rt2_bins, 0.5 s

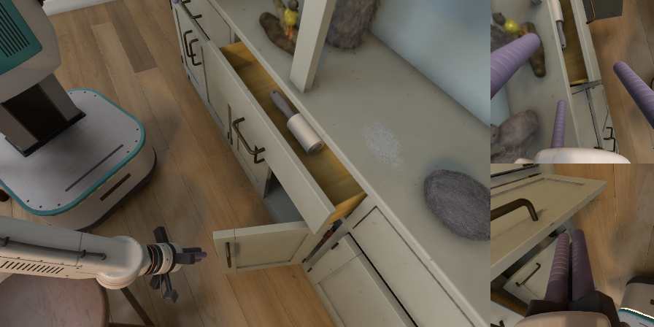R 717 -14 356, 28 53 -80, 12 -84 -52, 8. L 426 389 810, 68 -8 -73, -45 -83 -32, 116. Camera 921 -99 1134, -31 43 -85, 80 60 2

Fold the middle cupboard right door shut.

0 181 123 98 134 131 123 255 128 128 128 128 128 128 0
